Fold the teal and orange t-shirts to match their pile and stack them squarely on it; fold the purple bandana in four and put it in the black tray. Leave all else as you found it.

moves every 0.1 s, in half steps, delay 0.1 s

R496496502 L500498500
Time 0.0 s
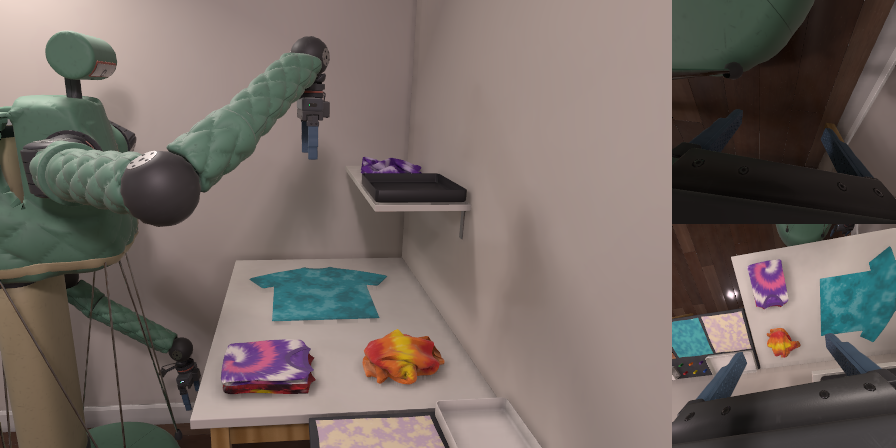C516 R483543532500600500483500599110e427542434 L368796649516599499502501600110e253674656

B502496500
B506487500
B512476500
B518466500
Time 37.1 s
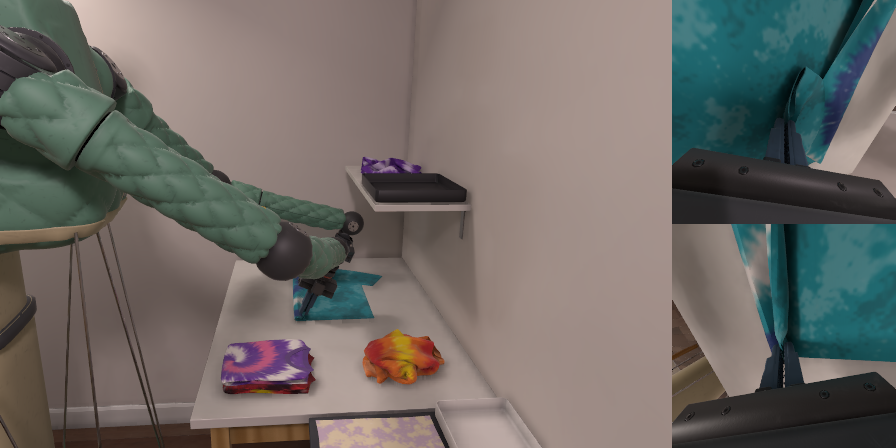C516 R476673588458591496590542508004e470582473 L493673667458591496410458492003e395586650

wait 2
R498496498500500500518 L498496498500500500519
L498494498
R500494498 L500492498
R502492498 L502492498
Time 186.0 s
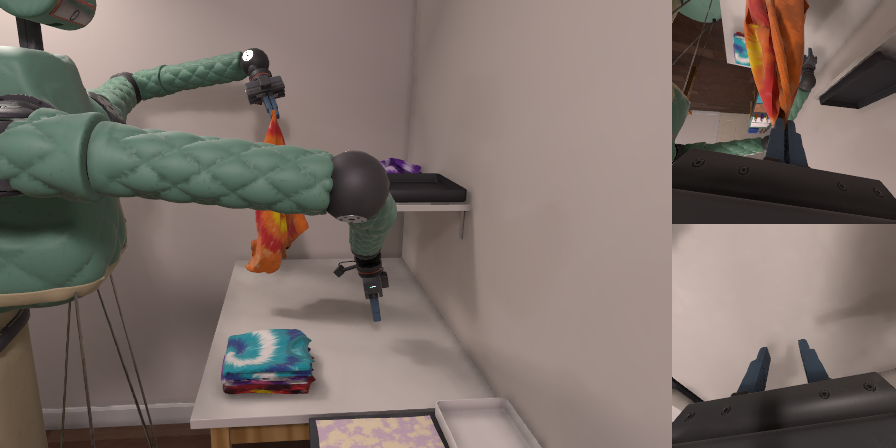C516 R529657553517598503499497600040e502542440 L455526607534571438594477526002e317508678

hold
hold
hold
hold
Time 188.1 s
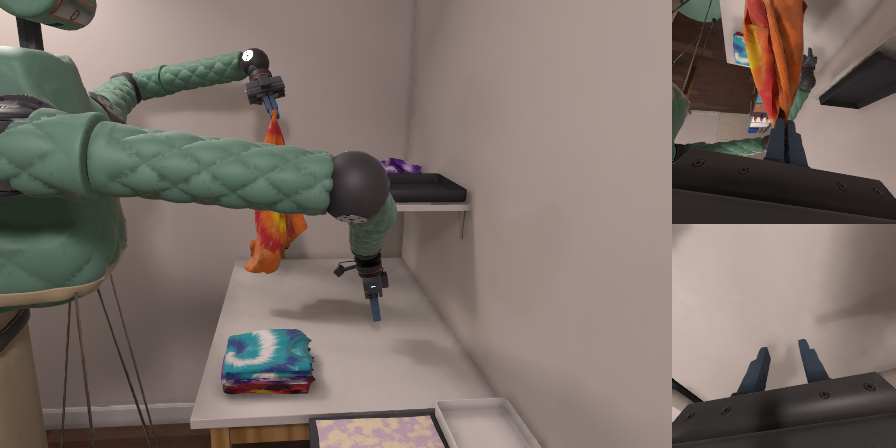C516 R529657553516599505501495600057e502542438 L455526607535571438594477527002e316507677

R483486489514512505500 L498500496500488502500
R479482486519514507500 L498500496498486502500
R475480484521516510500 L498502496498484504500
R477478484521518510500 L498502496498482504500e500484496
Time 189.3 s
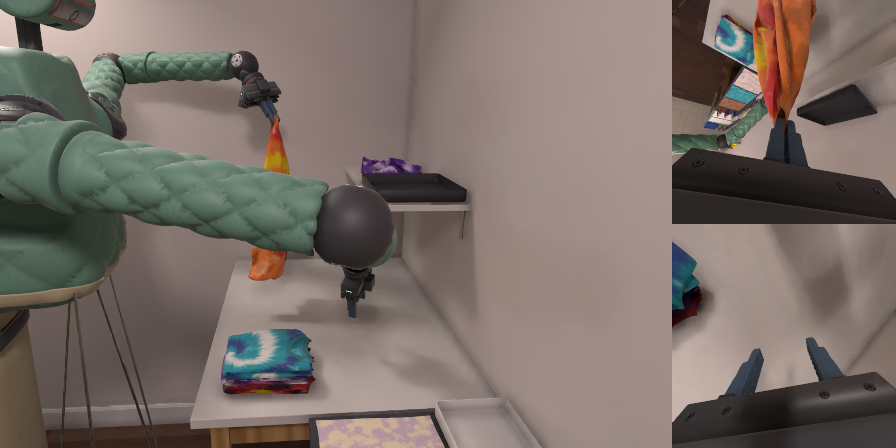C516 R513645545506590543541458581060e499551402 L456530607550573453578487561002e307491671

R465476491523518510500e484528455 L498502498498480504500
R465474493523518510500e485528459 L498504498498480504500
R465474493523518510500 L496504496498482504500
R463474493521518512500 L496504498498482504500
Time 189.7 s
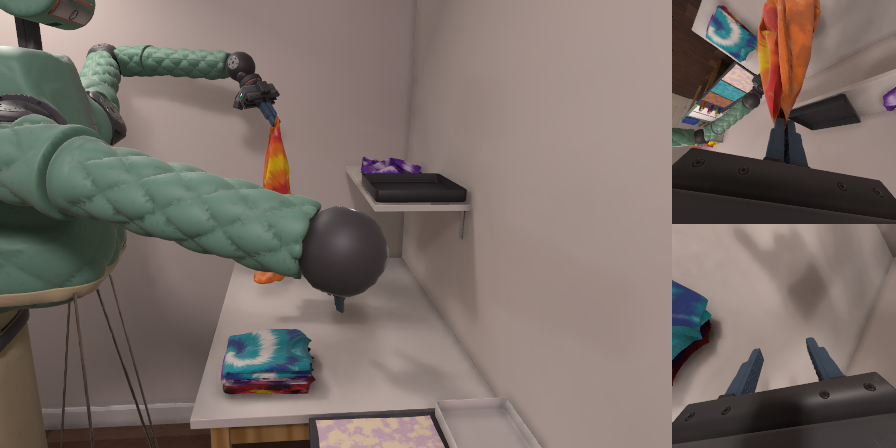C516 R506640544506582557555449566060e495557390 L456532607553574459569490572002e306484668

R461474495519516517500 L498502498498480504500
R460474495518512521500 L498504498498480504500
R456474495516510523500 L498504496500482504500
R456472495514510525500 L496504498498482504500
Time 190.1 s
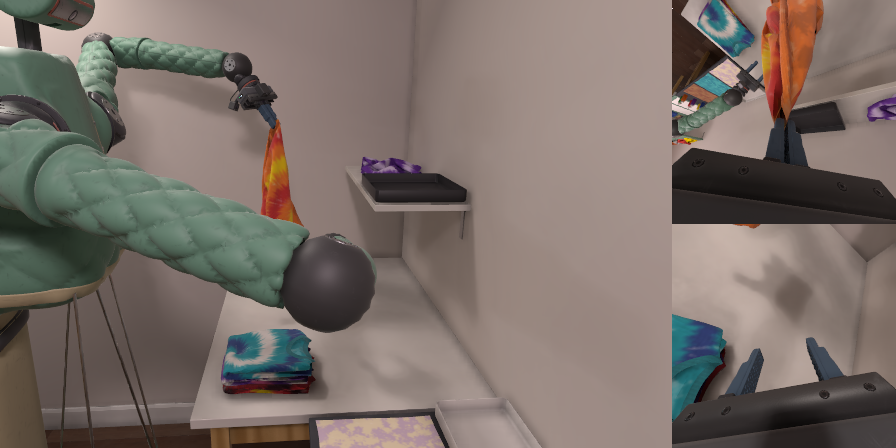C516 R498635543503574567569450552060e491563383 L456533607556575466558493581002e305475664

R454472496514510525500 L496502498498480504500e517452483
R453472494514510525500 L498502498498480504500
R449472494514510525500e487518483 L496502496498482506500
R450472496514510525500e489518483 L496504496498482504500e522446476
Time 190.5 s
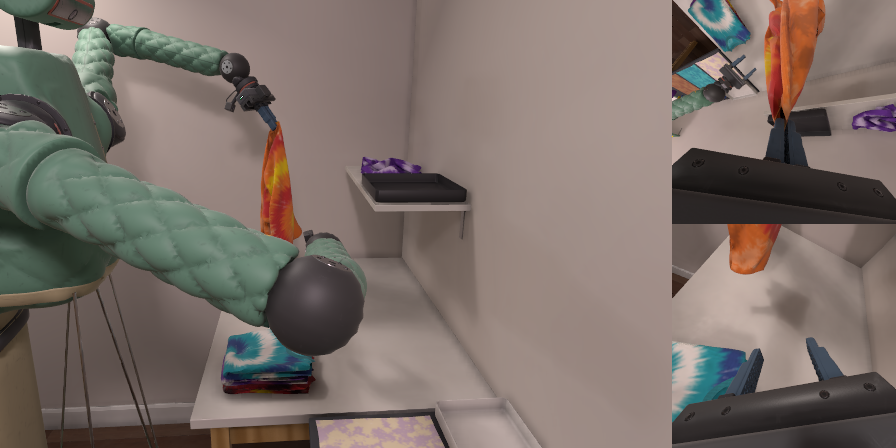C516 R488629542495567574581460542060e487567377 L456535607558577473546496589002e306465659

R450470496514508525500 L498502498498480504500
R446470496514508527500 L496502498498480504500
R448470496514510525500 L496504498498482504500
R444470498514510525500 L496504498500482504500
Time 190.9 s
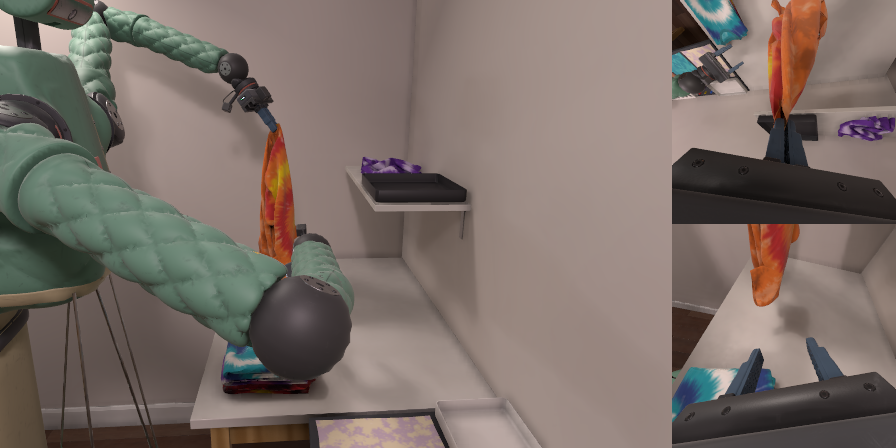C516 R477623541489557581591473532060e483573371 L456536607559579480533499594002e308452652

R446470498514510525500 L496504498498482504500
R442468499514510525500e479534488 L496504498498480504500
R444470498514510525500 L496502498498482504500e534458473
R452472500514508523500 L496500496500484504500e529478490
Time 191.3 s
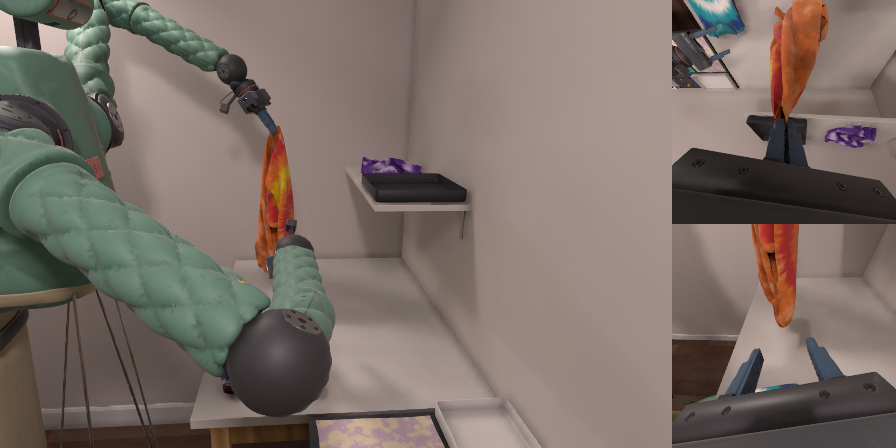C516 R465617541485547587597488523060e477581368 L455538607558580488519501598002e312440644

R456476501512506519500 L496502498498486504500
R466480503507504513500 L496502498498490502500e524496504
R476488500505504508500 L498500498500492502500e519504511
R486492499504502504500 Le517504509
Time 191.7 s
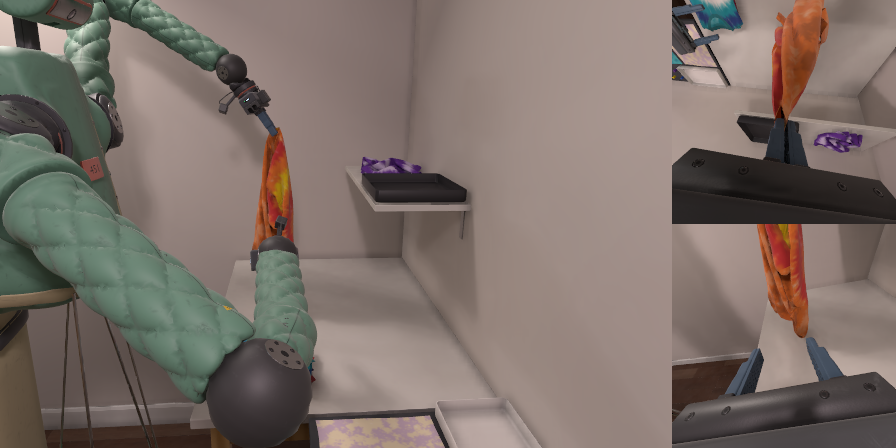C516 R458613542484539591598499518060e473589366 L455539607557582492511502599002e314439643

R494494496502500502500
R498496496 L498494496
hold
hold
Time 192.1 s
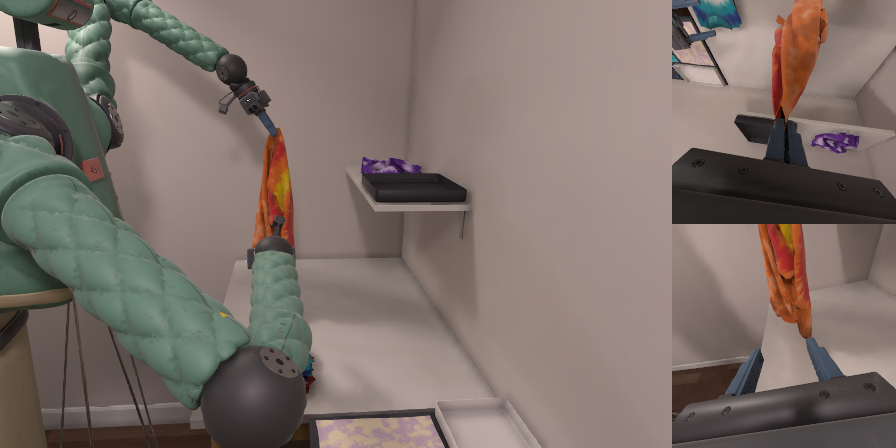C516 R457612542484538591599500517060e472589366 L455539607557582493509502600002e314439643

hold
hold
hold
L498496498
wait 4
R498496502502500496506
R497496508503500490500
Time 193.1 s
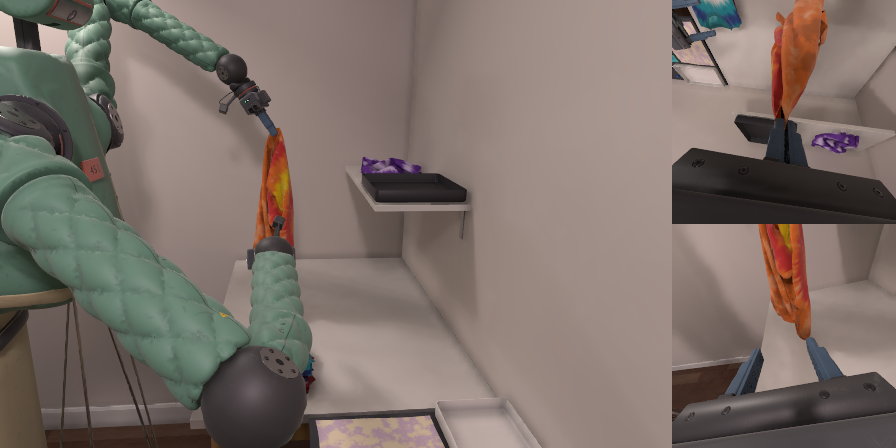C516 R457612542484538591599500517060e472589366 L455539607557582493509502600002e314440643

R497494512503500484500
R497492516504498478500
R498492520506498473500
R496492524508498469500e496528528
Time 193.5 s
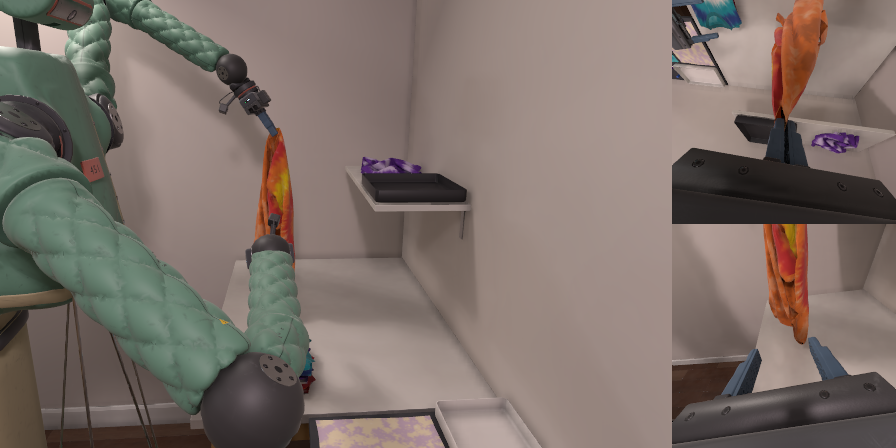C516 R457611545488537592597486518066e471594370 L455539607557582493509502600002e314440643

R496490526509498465500e496530530
R498488526509500465500e496528530
R496490528507500467500e496530530
R496490528507498467500e494530533
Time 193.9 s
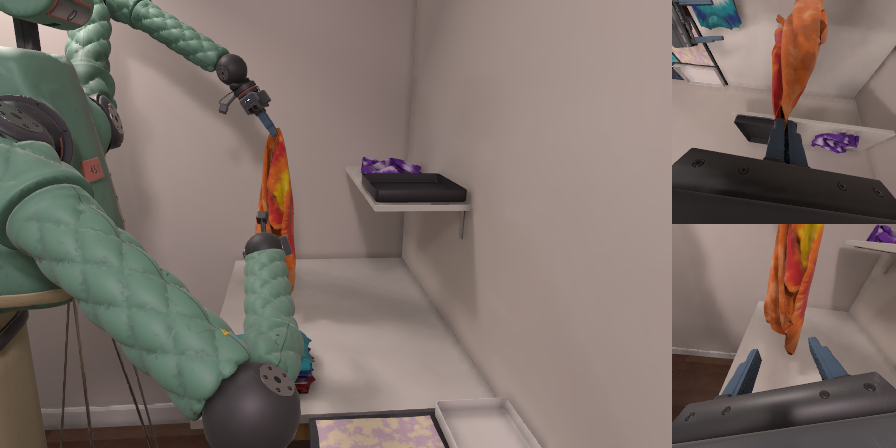C516 R456610552496533594590461517066e470601376 L455539607557582493509502600002e314439643

R498490526507498465500e492530531
R496490526507498465500e484540531
R496490526507498465500e476550532
R496490526509500467500e470554532
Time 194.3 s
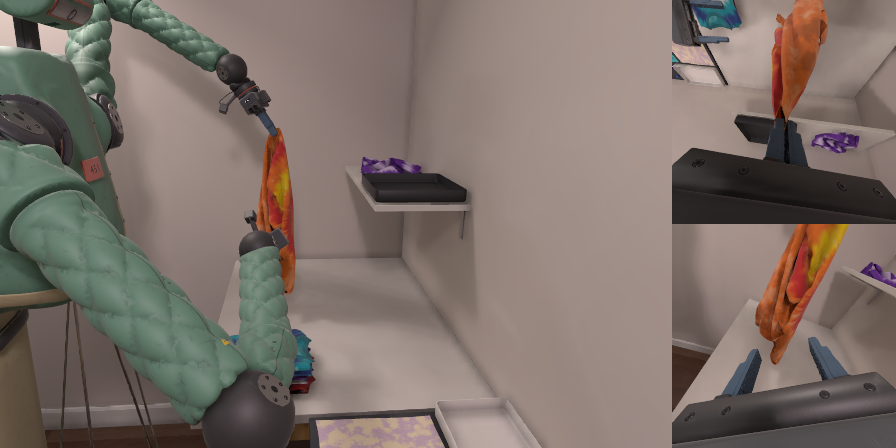C516 R456608558502528596577438517066e466610382 L455539607557582493509502600002e314439643

R496488526509500467500e470552532
R496488526507498465500e469550535
R496490526507498465500e469546535
R496488526509498467500e471542534
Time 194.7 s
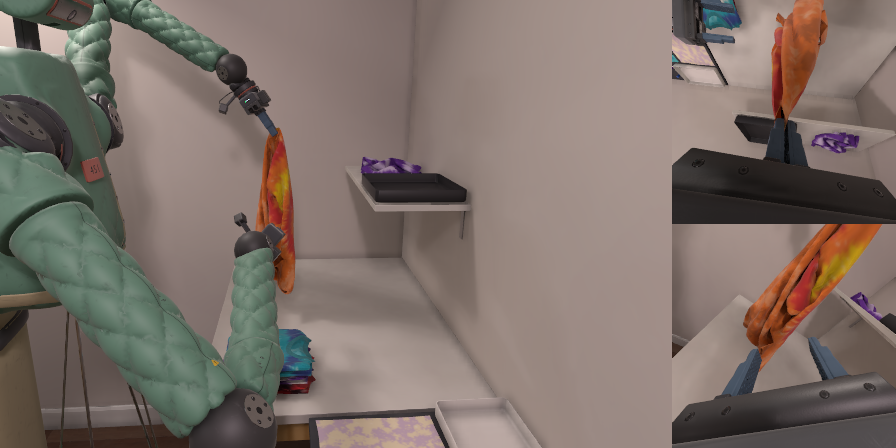C516 R455606564507521597558420513066e459621389 L455539607557582493509502600002e314439643

R496490526509498467500e473540534
R496488526507500465500e473538536
R496488524507500467500e473536534
R494488527509498467500e475532534
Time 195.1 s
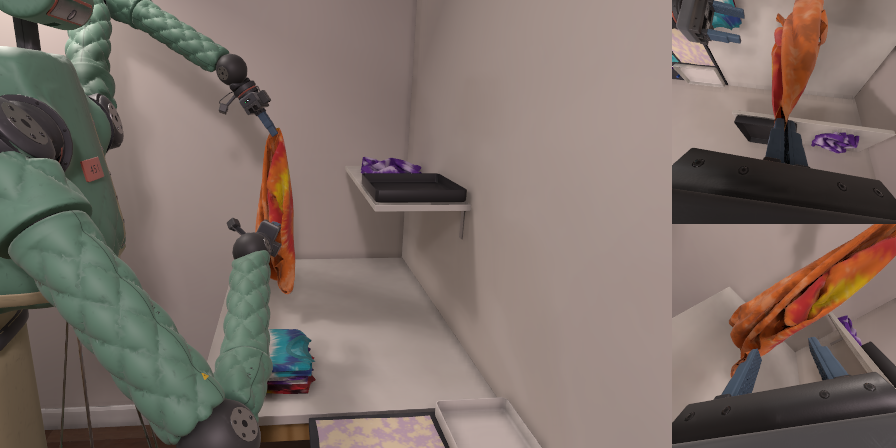C516 R455604571510513599536407509066e452629396 L455539607557582493509502600002e314439643

R494490527509498465500e477530536
R496488524507498467500e481526534
R498490520506500471500e480522532
R495490516506500477500e484518527
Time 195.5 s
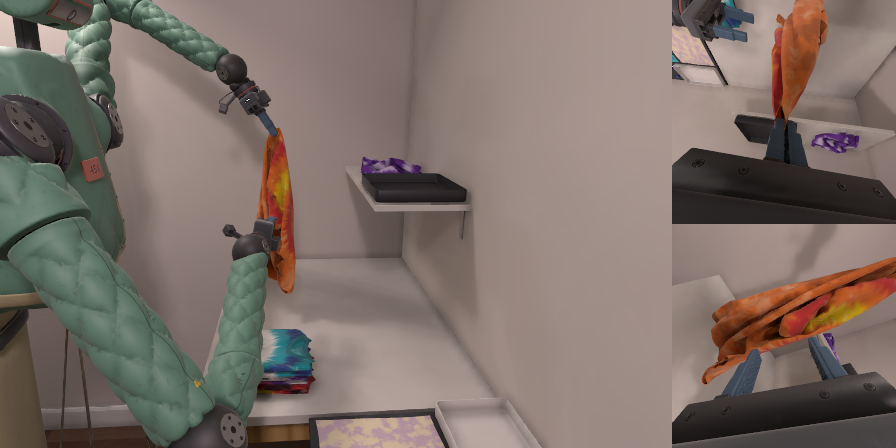C516 R454603577511505599512401503066e447636402 L455539607557582493509502600002e314439643

R495492512505498482500e488514521
R497494508503500488500
R498494502502500494500
hold
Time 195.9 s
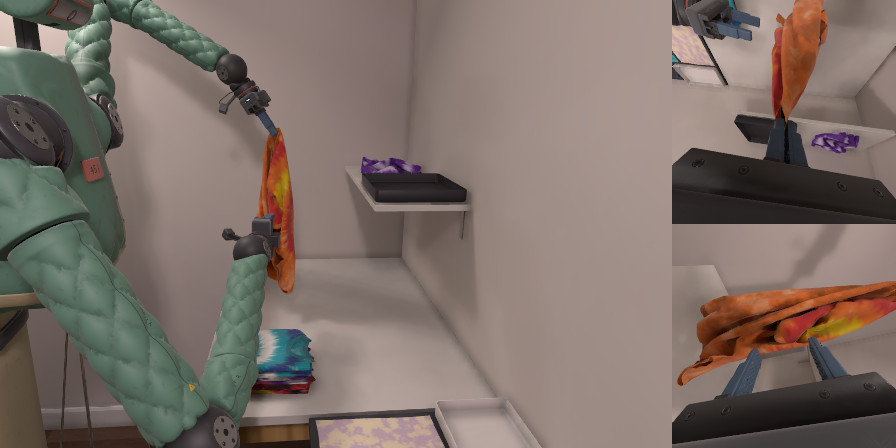C516 R454602580511500599500400500066e445638405 L455539607557582493509502600002e314439643

hold
R498498498
hold
R498496502
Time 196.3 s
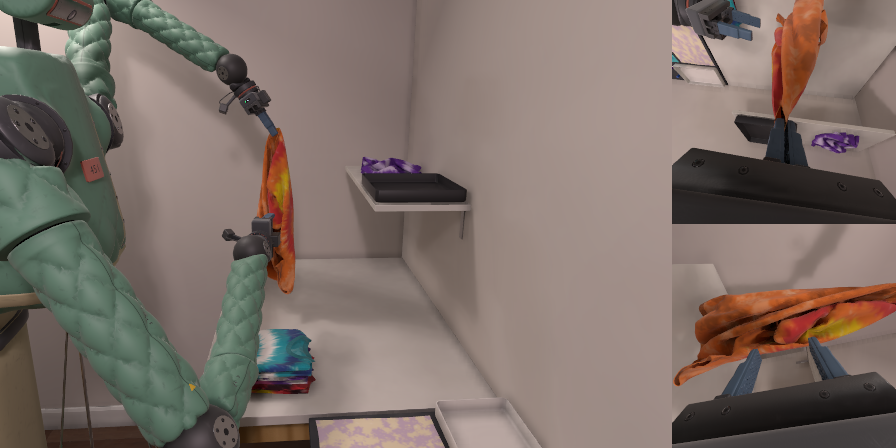C516 R454602580511501599500400501066e445638405 L455539607557582493509502600002e314439643

R499496508e491508519
R499498514e488514527
R500498520e490512531
R500498528e487514539
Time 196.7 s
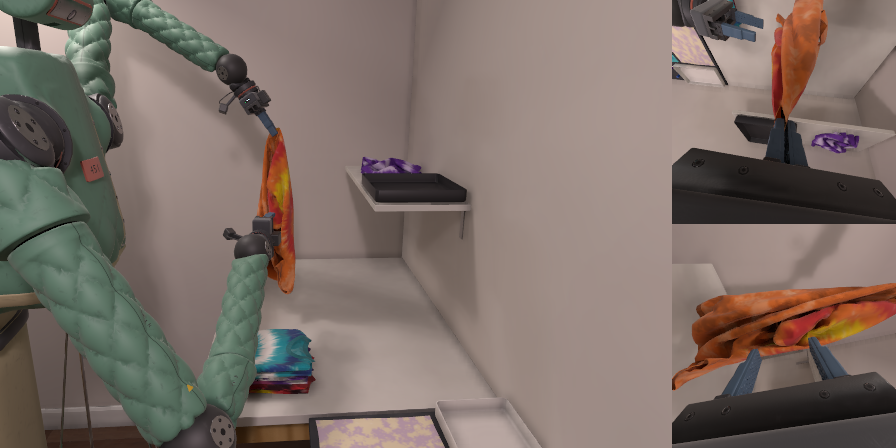C516 R454602583510500599500400500066e442640409 L455539607557582493509502600002e314439643

R500498532e481518546
R498498532e480520548
R500498532e478520548
R500498532e474518550
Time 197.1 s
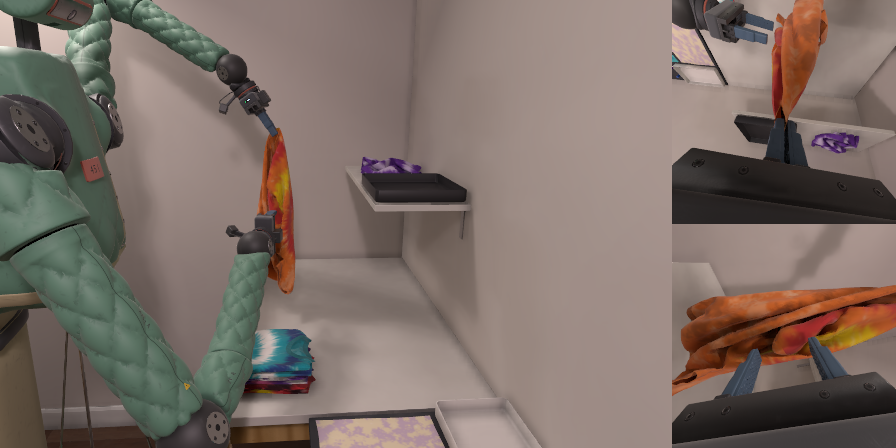C516 R455602591510501599500400501066e437645418 L455539608557582493509502600002e314439643

R500498532e476518548
R500498528e479514544
R500496522e485510535
R499496514e488506529
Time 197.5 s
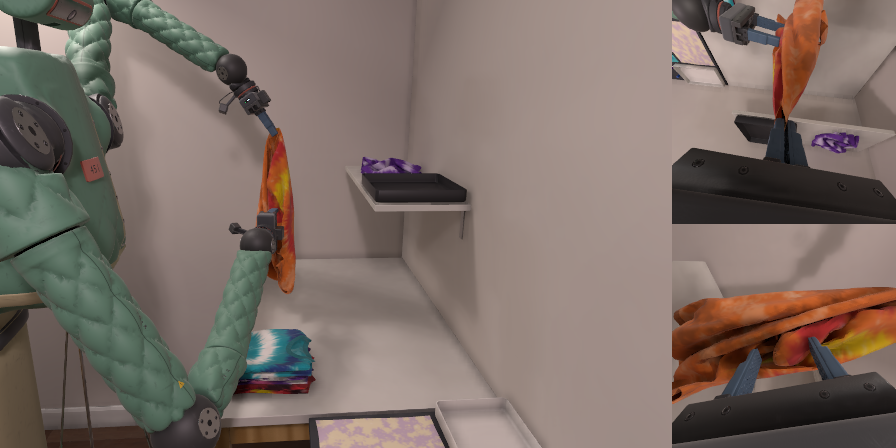C516 R455602598510501599500400501066e432648427 L455539608557582493509502600002e314439643

R499498510e488506523
hold
hold
hold
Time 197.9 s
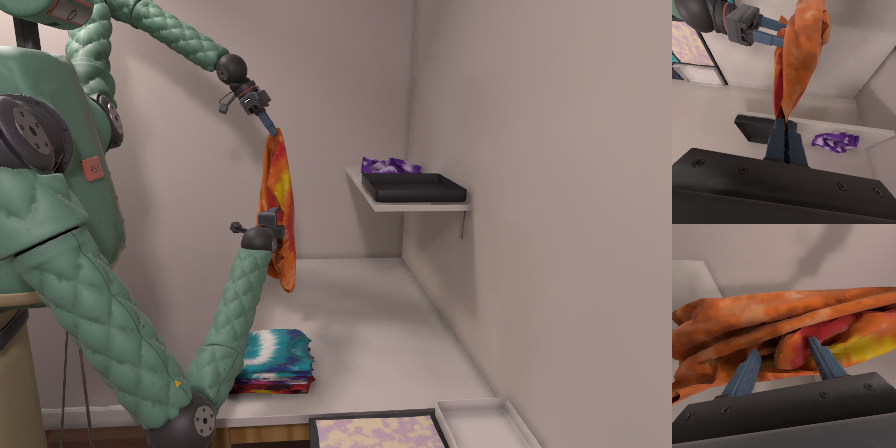C516 R455602599510501599500400501066e430649429 L455539607557582493509502600002e314439643

R498496498
hold
hold
hold
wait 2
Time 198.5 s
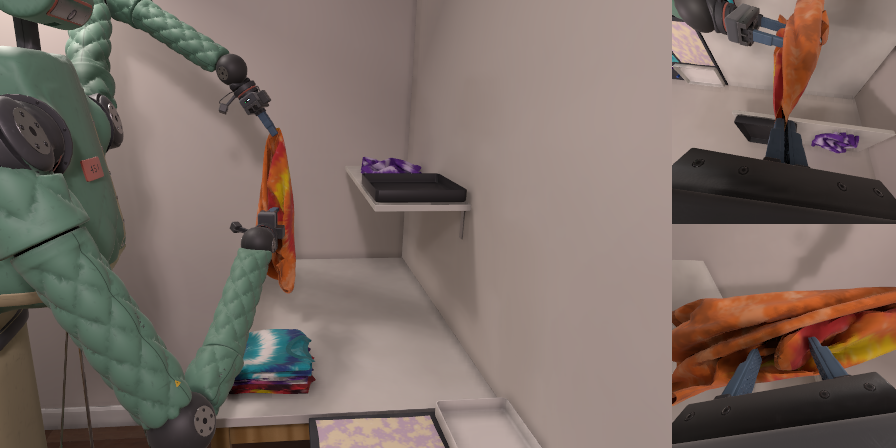C516 R455602599511501599500400501066e430649429 L455539608557582493509502600002e314439643

R498496498500500500466
hold
R498494500
R498494500
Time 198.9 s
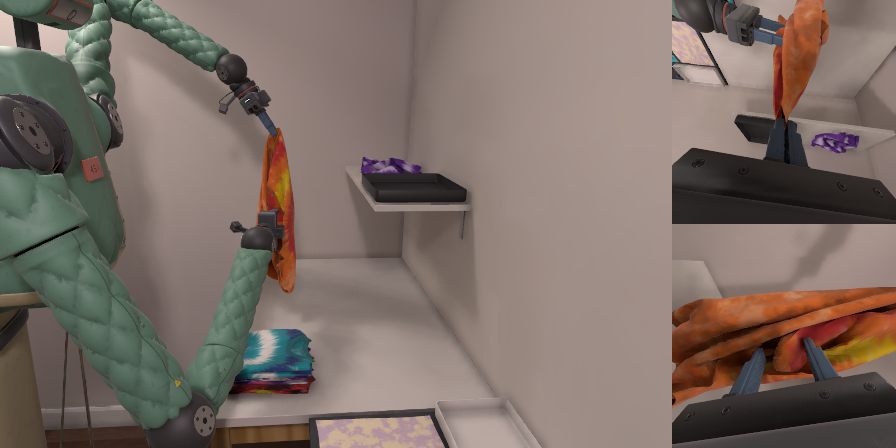C516 R455602600511501599500400501033e430649430 L455539607557582493509502600002e314439643

hold
hold
hold
R498496498502500500490
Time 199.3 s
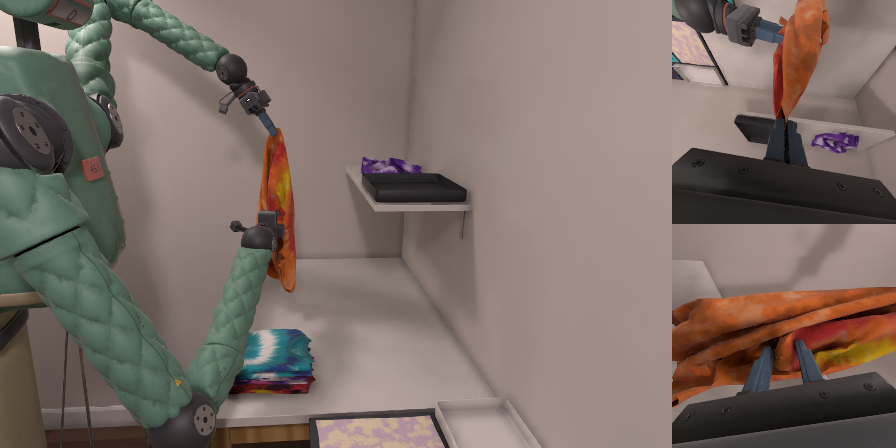C516 R455602600511501599500400501032e430649430 L455539607557582493509502600002e314439643

R498494498502500500490
R498494498500500500490
R498496496500500500490
R498498496500500500490
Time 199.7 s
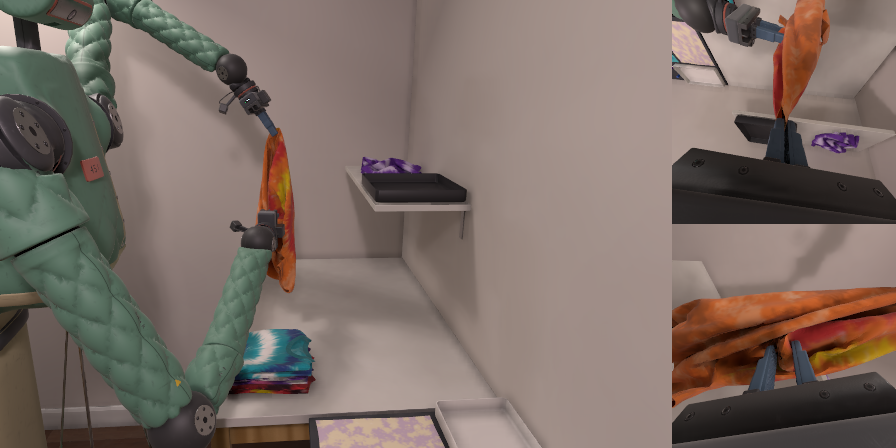C516 R455601600511500599500400500021e430649430 L455539607557582493509502600002e314439643

R498498498500500500490
R498496498500500500494
R498496498500500500495
hold
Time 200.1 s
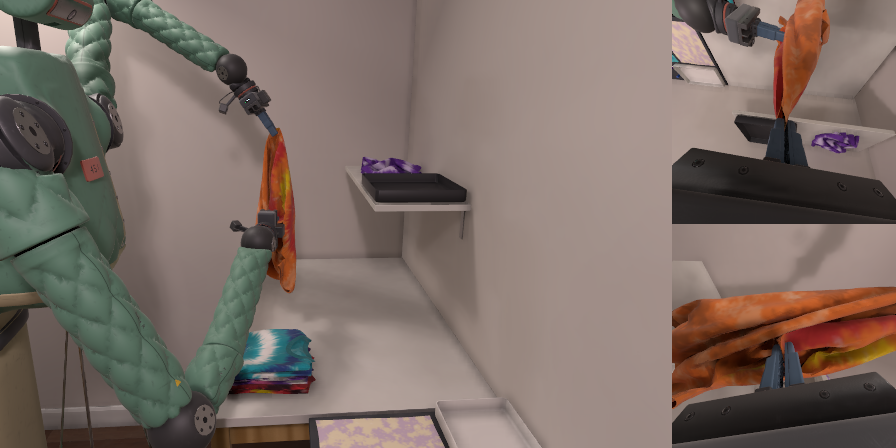C516 R455602600511500599500400500004e429649430 L455539607557582493509502600002e314439643

hold
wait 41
R498496496
R498494496
hold
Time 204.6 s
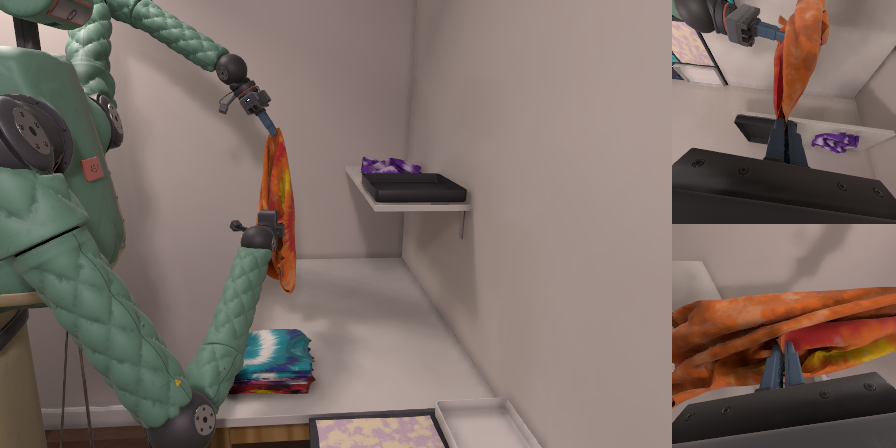C516 R455601600511500599500400500004e429649430 L455539607557582493509502600002e314439643

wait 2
R498496498
hold
R500494494498500502500
R501494488497500508500
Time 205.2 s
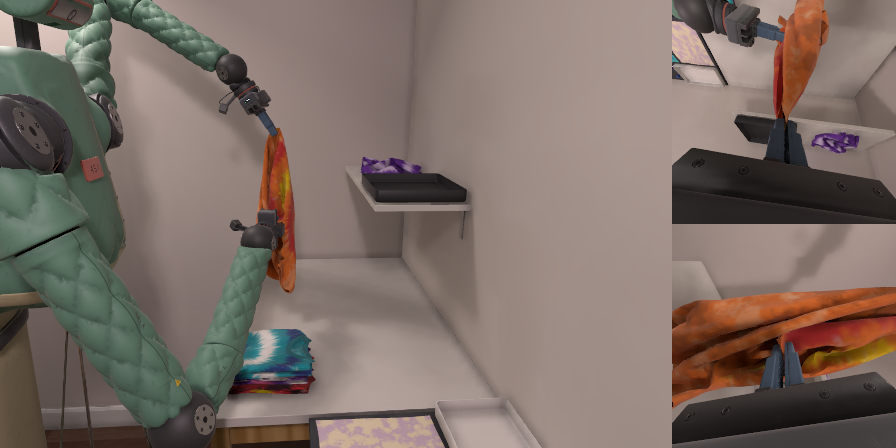C516 R455601600511501599501400501004e430649430 L455539607557582493509502600002e314439643

R503490482495500514500
R502490476493500519500
R504486472490500525500
R504484468488498531500
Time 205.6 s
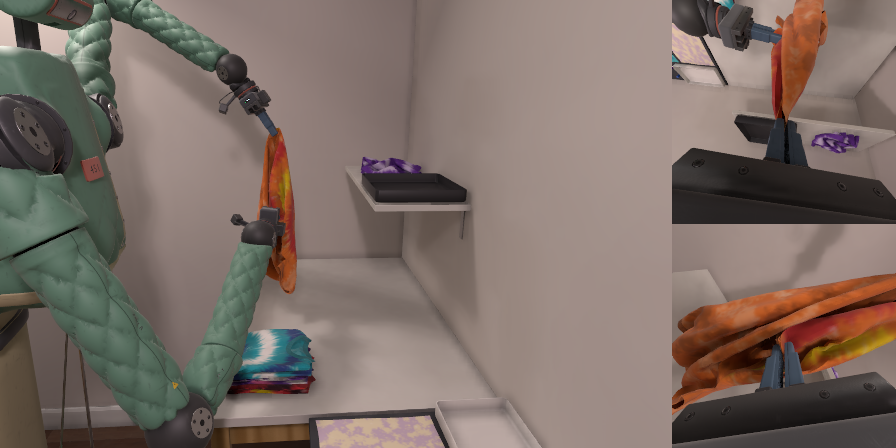C516 R456599595510508599516401507004e428650429 L455539607557582493509502600002e314439643

R503482466486498531500
R503480464486500531500
R503480466486500531500
R501480466486500531500
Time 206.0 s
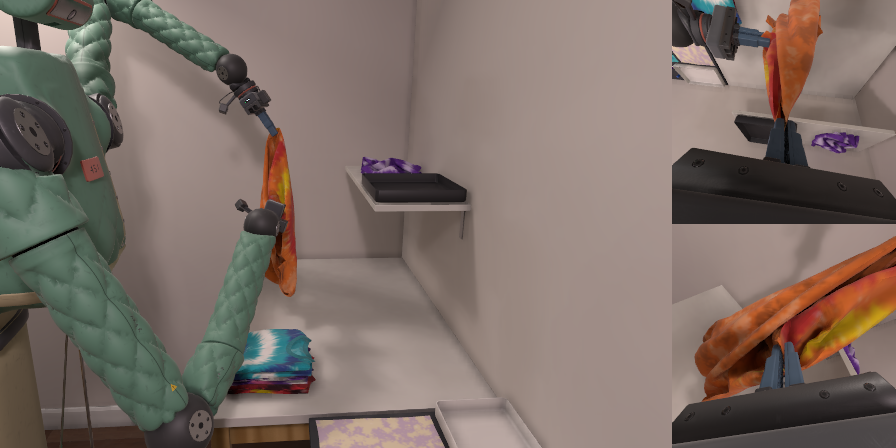C516 R457596588506520598538409516004e429649429 L455539607557582493509502600002e314439643

R503478464487500533500
R501478466489498533500
R501478466486498531500
R501476466486500531500
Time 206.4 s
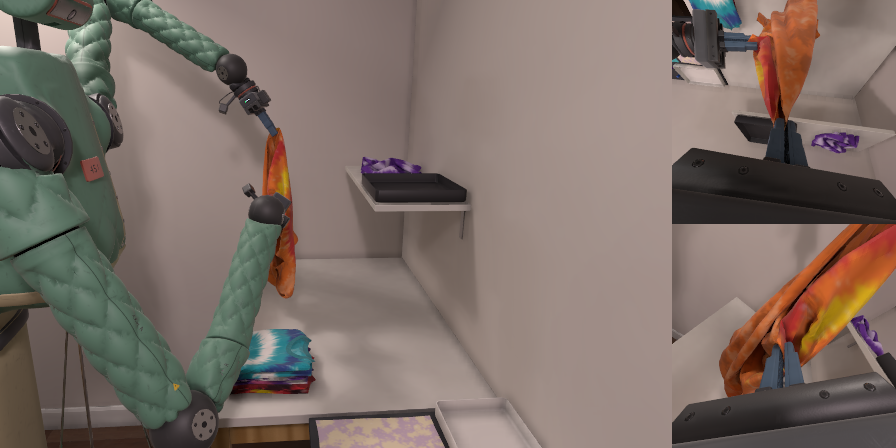C516 R458592581499530595559423525004e432648429 L455539607557582493509502600002e314439643

R501476466488504531500
R501474466490508531500
R501474466490510531500
R501472466490512531500e498502522
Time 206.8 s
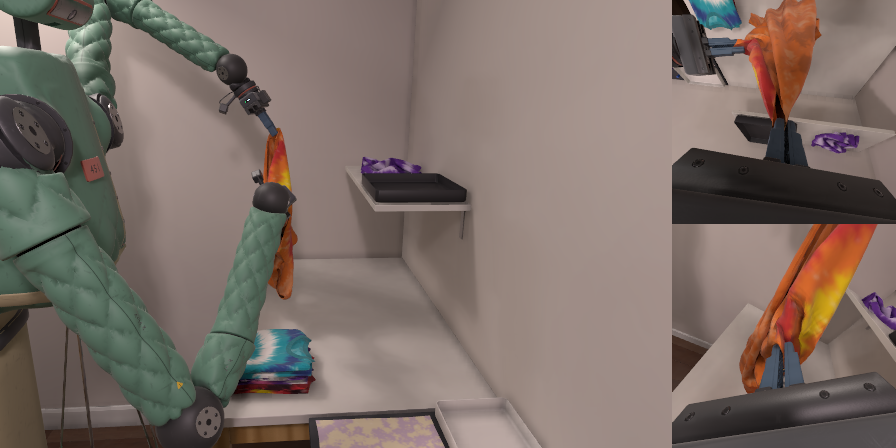C516 R459587574496537593576441527004e433647430 L455539607557582493509502600002e314439643

R503472466490514531500
R503472466490514531500
R501468466490514531500
R500468468490514529500
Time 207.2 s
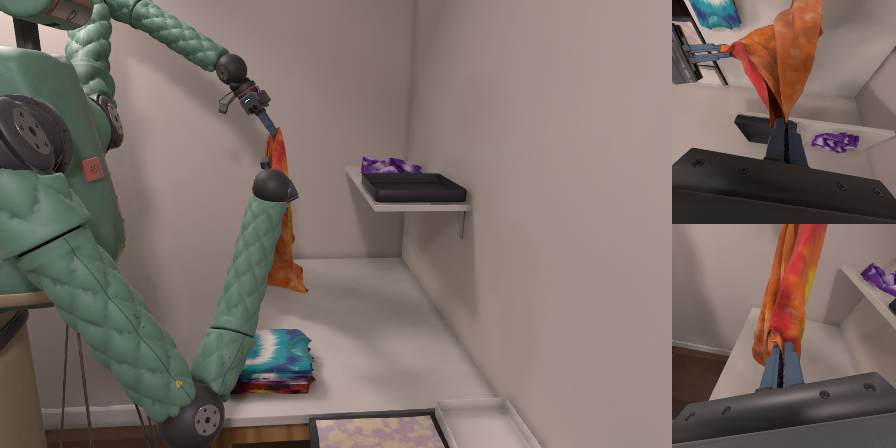C516 R460581567496543590590463522004e433647434 L455539607557582493509502600002e314439643

R500468468490514529500e504496528
R499468466490514529500
R498472472492512527500
R498474476494510523500
